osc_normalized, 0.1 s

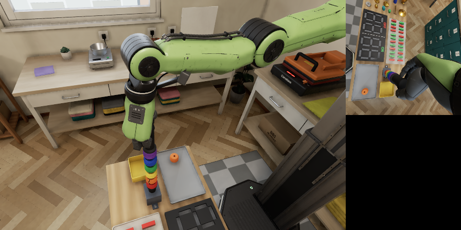R 684 -162 423, -26 -48 -84, 52 66 -54, 34, tips 15 22 124, 24 70 125, 6 72 125, -10 43 55. Base. Camera 772 172 815, -31 -65 -69, -92 38 5

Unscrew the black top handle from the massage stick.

[0.002, 0.002, -0.001, -0.020, 0.037, 0.335, 0.59, 0.000, 0.000, 0.000, 0.000, 0.000, 0.000, 0.000, 0.000, 0.000, 0.000, 0.000, 0.000, 0.000, 0.000, 0.000]
